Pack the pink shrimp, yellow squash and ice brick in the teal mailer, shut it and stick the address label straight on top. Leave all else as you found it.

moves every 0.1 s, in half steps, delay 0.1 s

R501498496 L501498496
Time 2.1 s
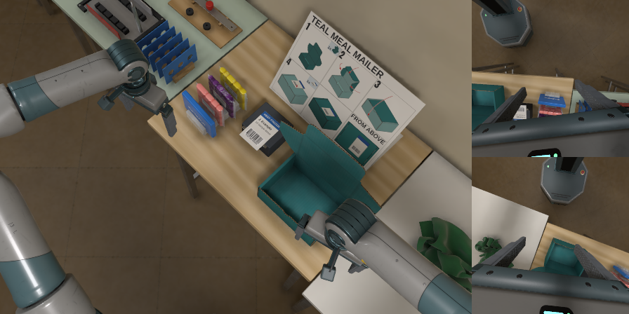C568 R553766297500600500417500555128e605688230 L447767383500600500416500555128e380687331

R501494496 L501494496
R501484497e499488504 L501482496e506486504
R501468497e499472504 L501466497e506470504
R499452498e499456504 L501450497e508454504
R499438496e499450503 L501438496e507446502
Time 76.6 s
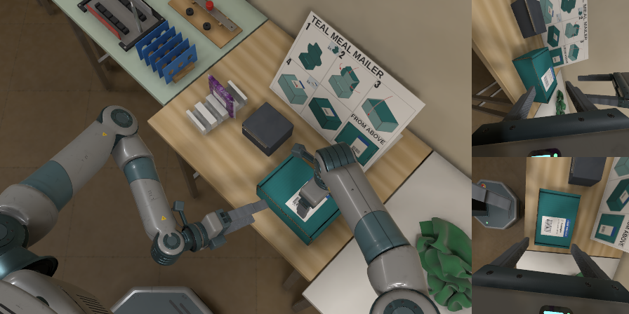C568 R554782334503600502574496568110e566686253 L517793329581541543536409519080e423764375

hold
hold
hold
hold
hold
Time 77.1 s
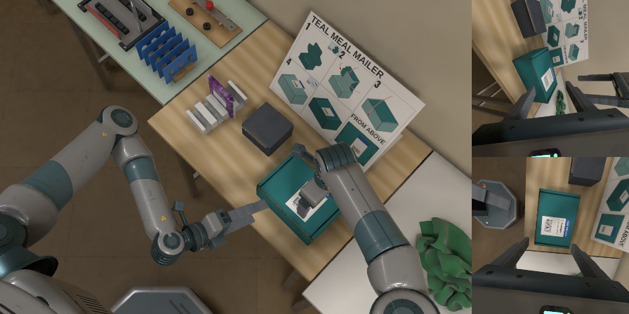C568 R554782334503600502574496568110e566686253 L517793329581541543536409519080e423764375

done
